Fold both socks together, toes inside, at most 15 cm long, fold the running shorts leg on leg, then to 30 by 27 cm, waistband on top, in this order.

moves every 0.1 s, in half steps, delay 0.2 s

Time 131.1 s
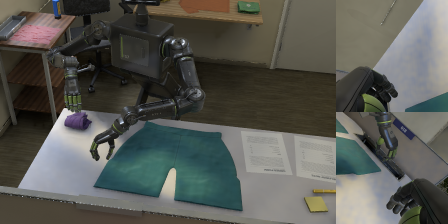C537 R406782632506596474523473406028t515526624i521568626m504568626r487569622l472571610e362770728 L444797560494593463600506499026t515474624i521432625m504433625r487432621l472430609e539746604

R513490490 L496520466495500502500
R510490491500498500500 L497520471495500502500
R509490493 L498518473496500500500
R509492495 L498514478496500500500
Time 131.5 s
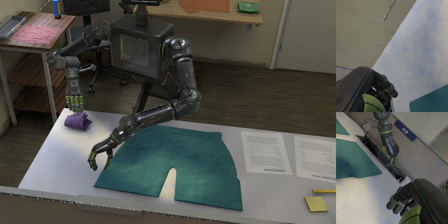C537 R409781629506597475524474406028t515526624i521568626m504568626r487569622l472571610e362771722 L443802552493591460600507499026t515474624i521432625m504433625r487432621l472430609e535748604

L498506488
hold
hold
hold
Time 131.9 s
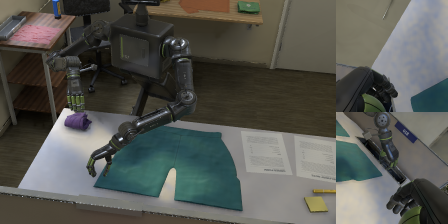C537 R410780628506597475524474406028t515526624i521568626m504568626r487569622l472571610e363771720 L442805547493591458600507499026t515474624i521432625m504433625r487432621l472430609e532749604

R502498501
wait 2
R507498503501500496500
R516500502503500488500
R526500504506500481500e502502494
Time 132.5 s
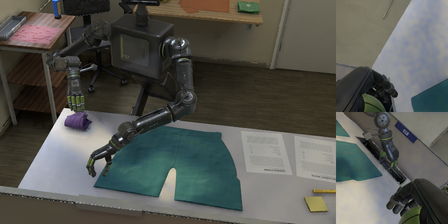C537 R411780628509597476524474406028t515526624i521568626m504568626r487569622l472571610e363771720 L442805547493590458600507499026t515474624i521432625m504433625r487432621l472430609e532749604

R537498504508500475500e500500494
R545496505511500468500e502500490
R553494506516502459500e502502490
R563492510519502452500e504504489
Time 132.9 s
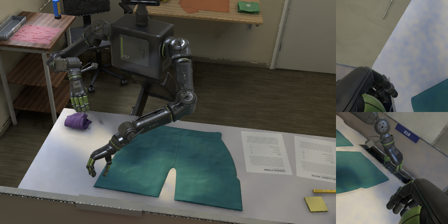C537 R419780629526595481519476405028t515526624i521568626m504568626r487569622l472571610e363772719 L442805547493590458600507499026t515474624i521432625m504433625r487432621l472430609e532749604

R568486512524504445500e505504487
R573478512531504439500e506504485
R575470513537506435500e505502483
R572464514543506431500e505502483
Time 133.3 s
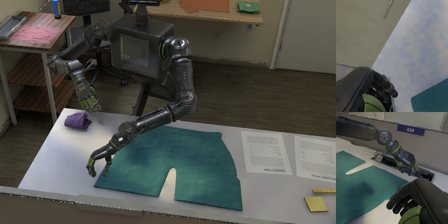C537 R435776632562578497509489401028t515526624i521568626m504568626r487569622l472571610e364773716 L442805547493590458600507499026t515474624i521432625m504433625r487432621l472430609e532749604

R568456512551506426500e507504481
R562448508559508423500e508504480
R555444503566508421500e509504478
R547440495575508420500e510504476
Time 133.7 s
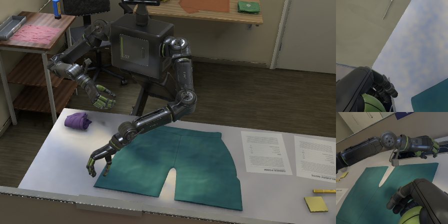C537 R452766634594531513506523403028t515526624i521568626m504568626r487569622l472571610e366773712 L442805547493590458600507499026t515474624i521432625m504433625r487432621l472430609e532749604

R536440485583506422500e510502474
R527444476591504420500e510502474
R516452466597504420500e510502476
R510464454603502421500e510502474
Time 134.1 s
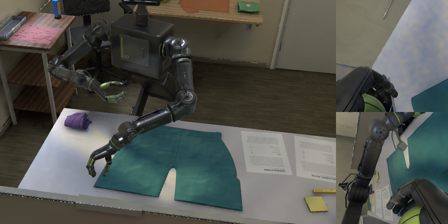C537 R460749629590456502536570438028t515526624i521568626m504568626r487569622l472571610e368774706 L442805547493590458600507499026t515474624i521432625m504433625r487432621l472430609e532749604

R505480446609500423500e511500472
R501498440612498425500e511500472
R498516436616496426500e510500474
R499532437618496427500e513498473
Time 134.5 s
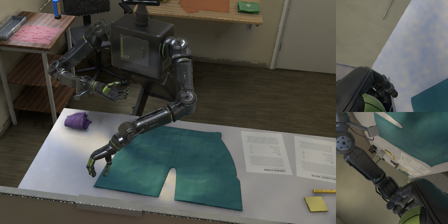C537 R460745616558431457573567490028t515526624i521568626m504568626r487569622l472571610e370774700 L442805547493591458600507499026t515474624i521432625m504433625r487432621l472430609e532749604

R502546442615498428500e512498475
R499546450608504431500
R492538462599510436500
R497526475590514443500
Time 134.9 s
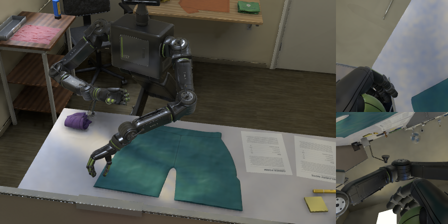C537 R458755601527468409596507526028t515526624i521568626m504568626r487569622l472571610e373774695 L442805547493591458600507499026t515474624i521432625m504433625r487432621l472430609e532749604

R522528487583512454500
R552534499579506465500e525498458
R572542514577502475500e536500454
R582548533575498485500
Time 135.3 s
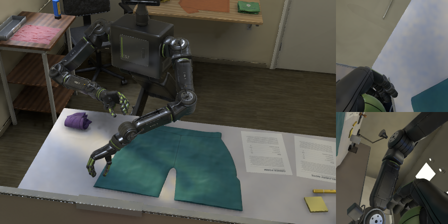C537 R462765597516523404592460506028t515526624i521568626m504568626r487569622l472571610e375772689 L442805547493590458600507499026t515474624i521432625m504433625r487432621l472430609e532749604

R579550551572494492500
R571552565570492498500e529486456
R562548577565492505500
R552542584558490511500
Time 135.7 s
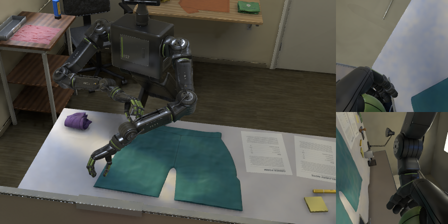C537 R480778607522569431588456484028t515526624i521568626m504568626r487569622l472571610e383770679 L442805547493591458600507499026t515474624i521432625m504433625r487432621l472430609e532749604

R543536586553488513500
R532532586550488516500
R520526584543488517500 L499498502
R512520576536488519500
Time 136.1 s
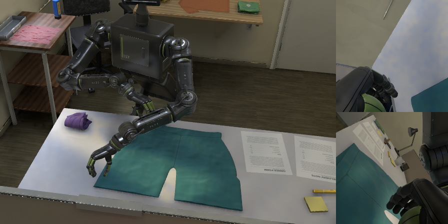C537 R490788627519593467593473476028t515526624i521568626m504568626r487569622l472571610e389767671 L442805547493591458600507499026t515474624i521432625m504433625r487432621l472430609e532749604

R507516568529490518500
R502512559526492517500
R499506549521492513500e515498491
R498504536515494510500
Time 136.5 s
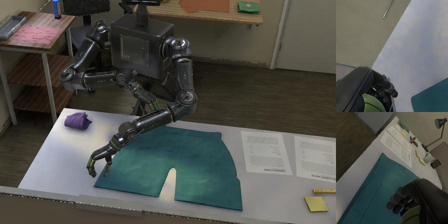C537 R491793643507599491597491479028t515526624i521568626m504568626r487569622l472571610e393764666 L442805547493591458600507499026t515474624i521432625m504433625r487432621l472430609e532749604

R498502525510496506500
R497500514505498504500
R498498506
hold
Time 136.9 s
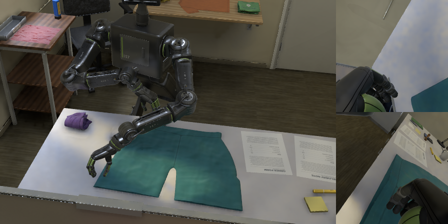C537 R491794649502600500598498482028t515526624i521568626m504568626r487569622l472571610e395764665 L442805547493591458600507499026t515474624i521432625m504433625r487432621l472430609e532749604

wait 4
R499498504
hold
R499498504
hold
hold
R499506504 L500500504
R499514504 L500502504
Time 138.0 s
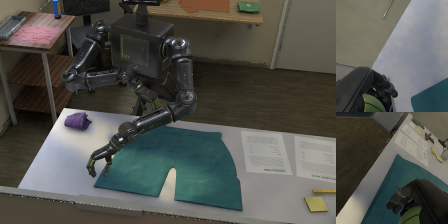C537 R491793649501600500598499482028t515526624i521568626m504568626r487569622l472571610e395763665 L442805547493591458600507499026t515474624i521432625m504433625r487432621l472430609e532749604

R499520502 L500506506
R501522503 L500508506
R501524503 L500508506
R501526503 L500508504500498500500
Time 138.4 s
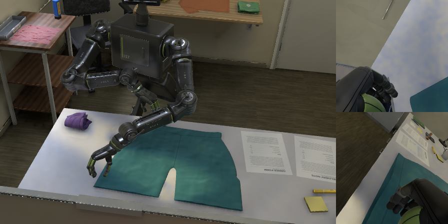C537 R491797649501600500598499482028t515526624i521568626m504568626r487569622l472571610e395766667 L442806548493591458600507499026t515474624i521432625m504433625r487432621l472430609e532750604

R499528502 L500508506
R499528504 L500510506
R500528504 L500510504
R501526503 L502510505498500499500
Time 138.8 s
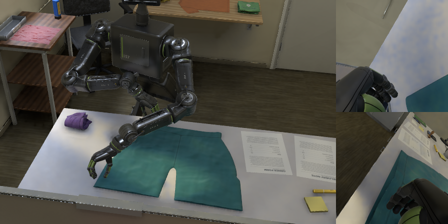C537 R491803649501600500598499482028t515526624i521568626m504568626r487569622l472571610e394769669 L442809549493591458600507500026t515474624i521432625m504433625r487432621l472430609e533751605

R501524503 L500510504
R499522502498500499500 L500510504
R499520502 L499510504
R499518504 L499508502
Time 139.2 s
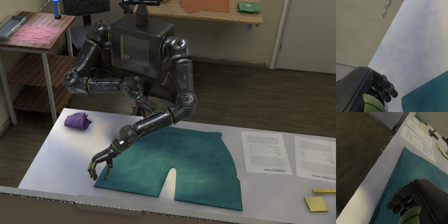C537 R491809649501600500598499482028t515526624i521568626m504568626r487569622l472571610e395771671 L443812549494590458600507500026t515474624i521432625m504433625r487432621l472430609e532753605

R499516502 L499508502
R499514502 L499508502
R499512502 L499506504
R499512502 L499506504
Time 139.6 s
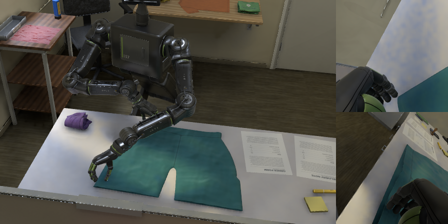C537 R491814649502600499598498482028t515526624i521568626m504568626r487569622l472571610e395773672 L443814549494590458600507500026t515474624i521432625m504433625r487432621l472430609e532754606

R499508502 L499506504
R499506502 L499504502
R499504502 L499502502
R499502502
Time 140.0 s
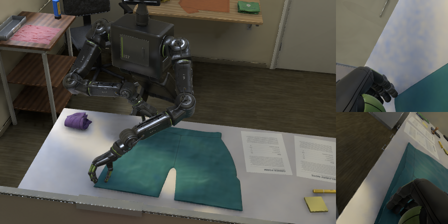C537 R491816649502600499598498482028t515526624i521568626m504568626r487569622l472571610e395774673 L443816549494590458600507500026t515474624i521432625m504433625r487432621l472430609e531755606

R499500502 L499500502
L499498502
hold
hold
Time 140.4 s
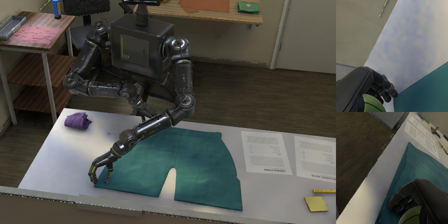C537 R491817649502600499598498482028t515526624i521568626m504568626r487569622l472571610e395774673 L443817549493590458600507500026t515474624i521432625m504433625r487432621l472430609e531755606

hold
hold
L499496504
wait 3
R499500502 L499498504
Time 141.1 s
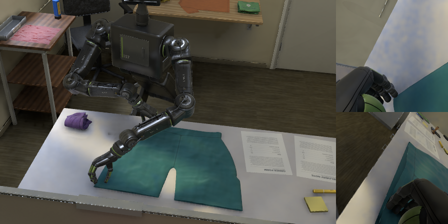C537 R491817649502600499598498482028t515526624i521568626m504568626r487569622l472571610e395774673 L443817549494590458600507500026t515474624i521432625m504433625r487432621l472430609e531755606

L499500502
R499502502 L501502503
L501502503
R499502504 L501502503
L501500503
R499502502
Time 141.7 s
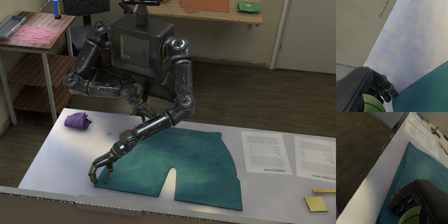C537 R491817649502600499598498482027t515525624i521568626m504568625r487569622l472571610e395774673 L443818549494590458600507500026t515474624i521432625m504433625r487432621l472430609e531755606

hold
Ri501500500 L499498502
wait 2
Rt500501501 L499498502
L499500502
